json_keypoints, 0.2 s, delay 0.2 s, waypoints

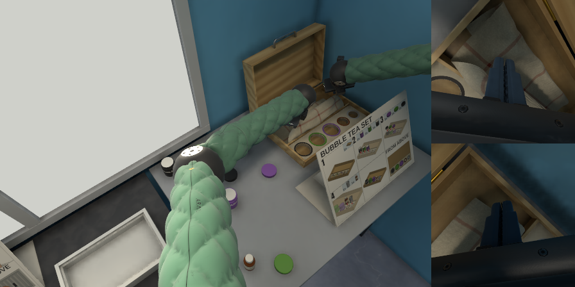R 963 -507 87, 40 -34 -85, -31 -92 22, 2. L 875 -242 87, 33 -3 -94, 75 -60 28, 2. Base. Camera 198 187 955, 61 -11 -78, -30 -95 -10
{"right": {"points": [915.1, -466.1, 189.8, 966.0, -496.9, 85.0, 959.1, -517.3, 90.0]}, "left": {"points": [835.3, -238.5, 200.3, 883.4, -248.5, 90.3, 866.9, -235.2, 84.0]}, "base": [0.0, 0.0, 0.000]}

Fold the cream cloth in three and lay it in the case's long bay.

{"right": {"points": [952.3, -446.0, 159.8, 998.0, -482.6, 54.5, 991.1, -502.5, 60.7]}, "left": {"points": [868.5, -224.3, 171.6, 915.2, -232.9, 60.9, 900.3, -220.7, 55.5]}, "base": [0.1, 0.1, 0.001]}
